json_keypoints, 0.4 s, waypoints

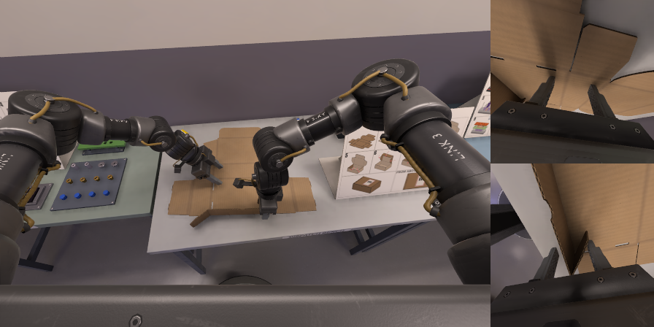R 397 -64 51, 1 0 -100, 100 3 1, 55. L 550 102 18, 1 -54 -84, 100 2 0, 64. Base. Head 0 54. Camera 121 0 688, 58 0 -81, 0 -100 0
{"right": {"points": [396.4, -63.7, 171.1, 359.7, -64.6, 50.9, 434.3, -62.5, 51.3]}, "left": {"points": [548.2, 166.6, 119.3, 591.7, 103.0, 18.2, 507.9, 101.3, 18.0]}, "base": [0.0, 0.0, 0.000], "head": [0.000, 0.951]}

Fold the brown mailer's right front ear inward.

{"right": {"points": [411.1, -73.4, 170.4, 374.3, -74.3, 50.3, 448.8, -72.2, 50.6]}, "left": {"points": [546.8, 166.3, 110.9, 590.8, 103.6, 9.2, 505.6, 102.0, 9.1]}, "base": [0.1, 0.0, 0.000]}
